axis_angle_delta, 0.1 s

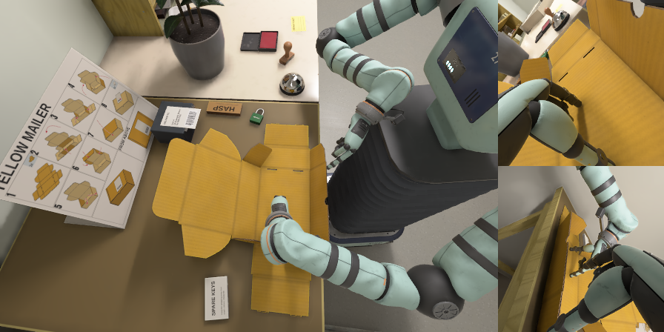R 318 67 96, 43 0 -90, 48 85 22, 61, tips 13 -11 103, 13 89 104, 5 36 63. L 474 201 13, 0 -1 -100, -2 100 -1, 57, tips 13 11 103, 13 -80 106, 5 -37 62. Base. Camera 520 371 680, 5 -44 -90, -100 4 -7

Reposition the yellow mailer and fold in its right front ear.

right position: 0.1 0.0 0.0; gripper: 6.0; thumb: 0.0 0.1 0.0; index: 0.0 -0.1 0.0; middle: 0.0 0.0 0.0
left position: 0.0 0.1 -0.3; rotation: 0.99 0.13 0.10 0.9; gripper: 5.5; thumb: 0.0 0.1 0.0; index: 0.0 0.3 0.1; middle: 0.0 0.0 0.0
base: 0.0 0.0 0.0
